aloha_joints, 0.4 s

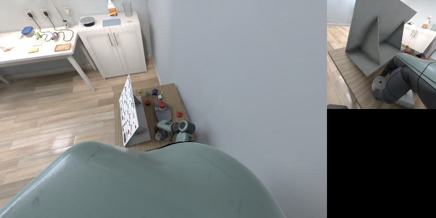R joints -16 -10 117 43 -99 -42, 303 230 805, -36 10 -93, 26 96 0, 24, tips 20 26 148, 20 85 150, 8 52 78, -13 50 70. Torso joints 643. Base. Head 35 58. Camera 87 40 1609, 44 30 -85, 57 -82 0
[-0.278, -0.180, 2.036, 0.748, -1.724, -0.725, 0.21, 0.020, 0.026, 0.148, 0.020, 0.085, 0.150, 0.008, 0.052, 0.078, -0.013, 0.050, 0.070, 0.643, 0.000, 0.000, 0.000, 0.610, 1.011]

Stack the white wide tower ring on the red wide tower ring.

[-0.299, -0.089, 2.180, 0.731, -1.789, -0.422, 0.08, 0.021, 0.039, 0.146, 0.022, 0.073, 0.147, 0.008, 0.053, 0.076, -0.013, 0.051, 0.067, 0.643, 0.000, 0.000, 0.000, 0.609, 1.011]
